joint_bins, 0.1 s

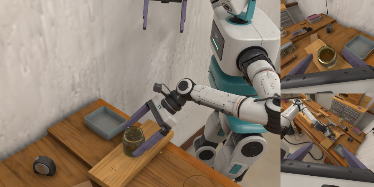R joints 155 26 -120 100 -9 46 -39, 379 78 1299, 11 74 -66, 99 -10 5, 128. L joints -32 101 27 132 -136 62 78, 505 393 1028, 73 20 -66, 26 -97 -1, 128. Torso joints 379. Camera 499 1194 1810, -2 -81 -59, -100 3 0

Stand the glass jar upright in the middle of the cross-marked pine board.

128 128 128 128 128 128 128 255 129 127 128 128 128 129 127 254 128
